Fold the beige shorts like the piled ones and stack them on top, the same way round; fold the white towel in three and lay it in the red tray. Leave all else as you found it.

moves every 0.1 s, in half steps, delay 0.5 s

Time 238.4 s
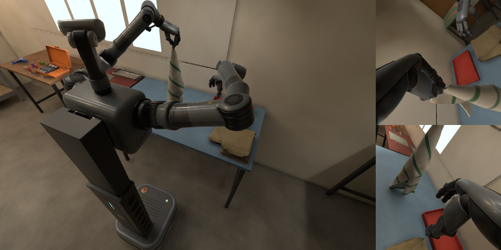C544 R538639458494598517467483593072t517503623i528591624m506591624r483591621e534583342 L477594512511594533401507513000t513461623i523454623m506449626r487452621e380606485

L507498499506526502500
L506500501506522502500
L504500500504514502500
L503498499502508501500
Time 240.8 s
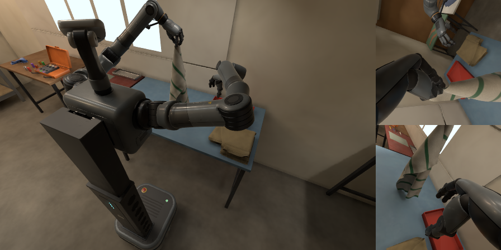C544 R538639458494598517467483593072t517503623i528591624m506591624r483591621e534583342 L481594512522591536414500551000t512461623i523455623m506449626r487452621e387603484

hold
hold
hold
hold
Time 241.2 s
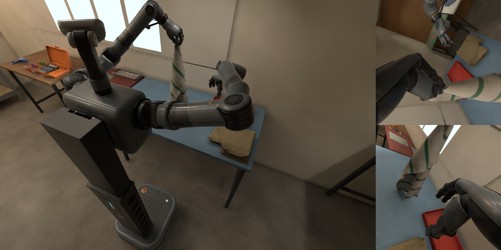C544 R538639458494598517467483593072t517503623i528591624m506591624r483591621e534583342 L481594512522591536414500551000t512461623i523455623m506449626r487452621e387603484

hold
hold
hold
hold
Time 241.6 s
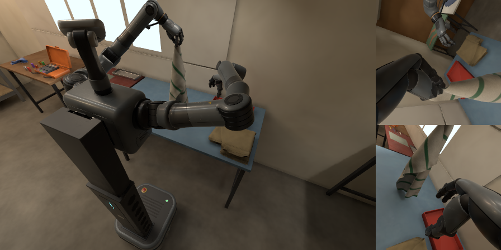C544 R538639458494598517467483593072t517503623i528591624m506591624r483591621e534583342 L481594512522591536414500551000t512461623i523455623m506449626r487452621e387603484

hold
hold
hold
hold
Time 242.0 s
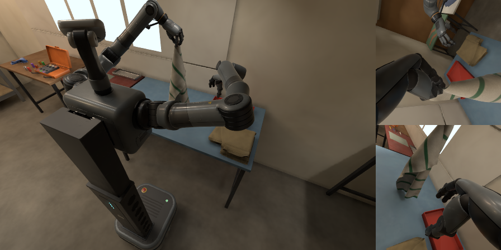C544 R538639458494598517467483593072t517503623i528591624m506591624r483591621e534583342 L481594512522591536414500551000t512461623i523455623m506449626r487452621e387603484

R497498503497498503500t500505500i499494500m500496500r500495500 L497498497
R492498508494496504500t500511500i499489500m500490500r501490500 L494498493499504502500
R488496512491494505500t500513500i499487500m500488500r501487500 L491500490499506502500
R485494515489490506500t500512500i499489500m500488500r501488500 L490500487497506501500
R482494516488490508500t500504500i499495500m500495500r500495500 L488500486497506503500
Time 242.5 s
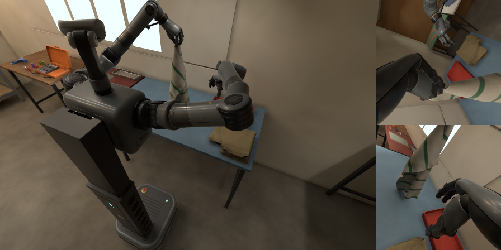C544 R538639458494598517467483593072t517503623i528591624m506591624r483591621e534583342 L481594512522591536414500551000t512461623i523455623m506449626r487452621e387603484

R482494516486490507500t500502500i500496500m500495500r500497500 L489500484497508503500
R485494515486490507500t500502500 L489498484497508503500
R484494517488490508500t500505500i500497500 L489498484498508504500
R484494517488490508500t500501500i500500501r500499500 L489498484498508504500e493492501
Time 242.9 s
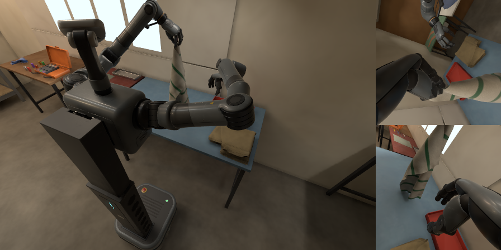C544 R536638459491599511464486592051t517513623i527580624m506581625r484580621e536585345 L480594510522591535415500553000t512461623i523455623m506449626r487452621e386603484

R484494517488492508500t500504500i500498500m500498500 L489500484497506503500
R482494516488492508500t500499500i500501500m500501500 L489498484497506503500
R482494516488490508500m500501500e510530543 L488498486497508503500
R482494516488490508500m500501500e508528547 L488498486497508503500
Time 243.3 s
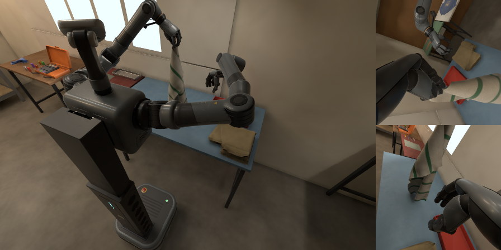C544 R533637463484599500458493590041t517517623i526575624m506575625r485576621e540591353 L477594507522592532418499558000t512461623i523455623m506449626r487452621e385604484

R484496517486490507500e504518547 L489500484497506503500
R484496517486490507500 L489500484497506503500
R482496516488490508500 L489500484497508503500
R482494516488492508500 L489500484497508503500
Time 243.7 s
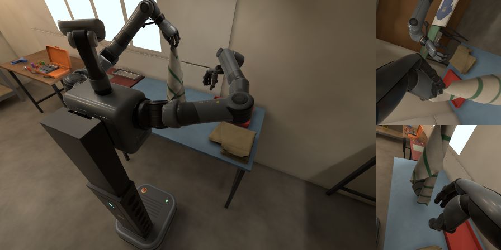C544 R529636466479597489451499587038t517520623i526574625m506574625r485575621e543595363 L475594504521593529422499562000t512461623i523455623m506449626r487452621e384604484

R483494514486492507500 L489500484497508503500
R483496514486490507500 L488498486497506503500
R482496516488490508500 L489498484497506503500
R482496516488490508500 L489500484497508503500
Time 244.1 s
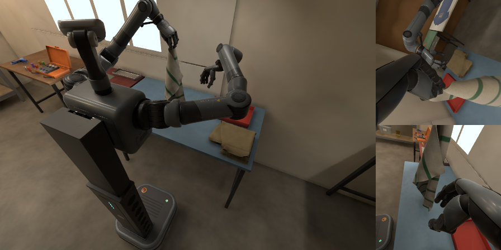C544 R525635469474594478445504583040t517518623i526575625m506575625r485575621e544600373 L473594501521594525425499566000t512461623i523455623m506449626r487452621e383604484

R482494516488490508500 L489500484497508503500
R482494516488490508500 L489498484497508503500
R482494516488492508500 L488498486498506504500
R482496516486492507500 L489500484497506503500
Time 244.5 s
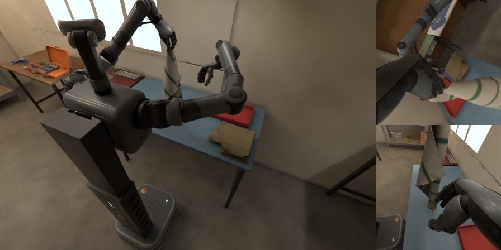C544 R521633472470589466439509578040t517518623i526575625m506575625r485575621e543603383 L471594497520595522428499570000t512461623i523455623m506449626r487452621e382604485

R482496516486490507500 L489500484497508503500
R484496517488490508500 L489498484497508503500e496496500
R482496516489490506500 L489498484497508503500e487488501
R483496514489490506500 L491500485497506503500e487490501
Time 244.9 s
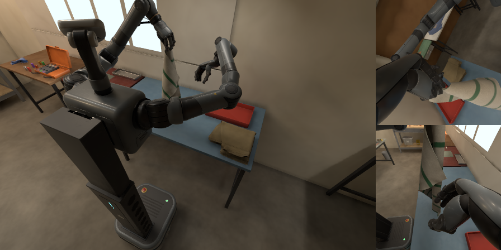C544 R517632476468584456432512573040t517518623i526575625m506575625r485575621e540605394 L468594494519596519432499574000t512461623i523455623m506449626r487452621e382605485

R483496514488490508500 L489498484497506503500e491492501
R484496511489492506500 L492500488498506504500e494496499
R488498508492496503500 L494500493499504502500
R496498505497498501500 L497500497
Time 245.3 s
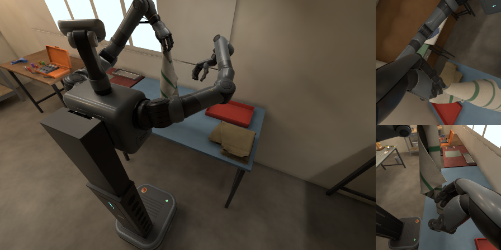C544 R514631479466577446427515566040t517518623i526575625m506575625r485575621e536606404 L466594490518597515436500577000t512461623i523455623m506449626r487452621e381605485

hold
hold
L499498497
hold
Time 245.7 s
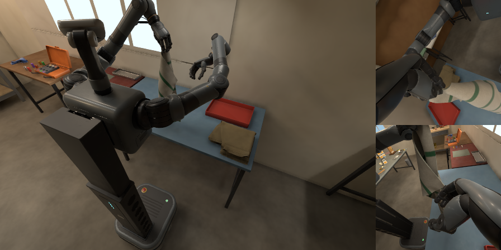C544 R510630482466570437422517560040t517518623i526575625m506575625r485575621e530605413 L464594488517598513440499580000t512461623i523455623m506449626r487452621e379603485

R498500499
hold
hold
hold
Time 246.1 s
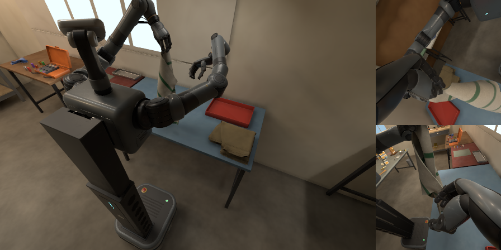C544 R510630482467570436421517559040t517518623i526575625m506575625r485575621e529605415 L464594487517598513440500580000t512461623i523455623m506449626r487452621e379603485

hold
hold
hold
hold
